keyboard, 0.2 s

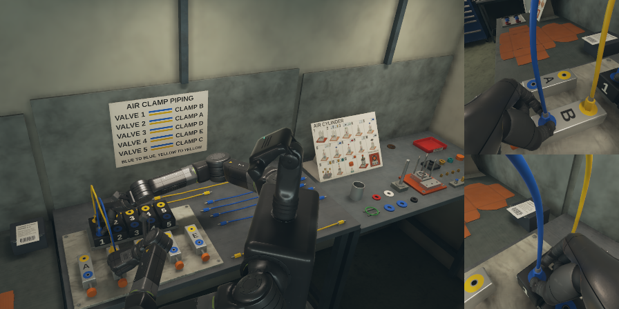R -429 1025 1116, -30 85 -43, -82 -1 57, 3, tips 18 36 123, 16 62 127, 7 45 63, -10 43 56, -22 42 51. L -332 1046 972, -25 87 43, 90 5 43, 3, tips 22 -36 123, 16 -62 125, 6 -46 63, -10 -43 55, -22 -42 50. Base. Camera 1110, 3 52 86, 100 -5 0

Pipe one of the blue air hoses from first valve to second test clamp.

R> d2 r1 w2 z2 thumb 0 -3 0 index 0 2 -1 L> r1 s2 z2 thumb 0 2 0 index 0 -3 0
